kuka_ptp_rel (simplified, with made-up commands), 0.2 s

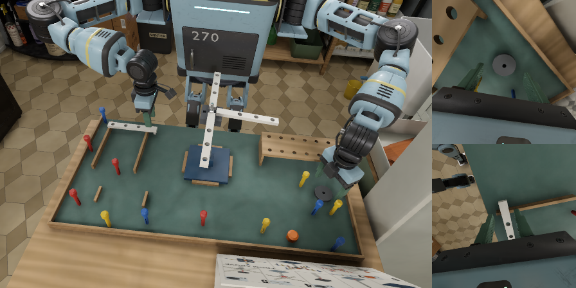R joints 105 52 -101 129 -100 81 -12, 359 -205 929, 0 0 -100, 100 0 0, 40. L joints 119 49 -125 82 -78 65 -31, 537 376 904, 0 0 -100, 86 50 0, 79. Torso joints 470. Base. Camera 1061 30 1630, -66 -1 -75, -8 99 7

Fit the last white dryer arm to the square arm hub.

R: PTP_REL {A1 -0.86, A2 0.00, A3 -0.44, A4 -0.41, A5 -1.07, A6 -0.59, A7 -0.20}
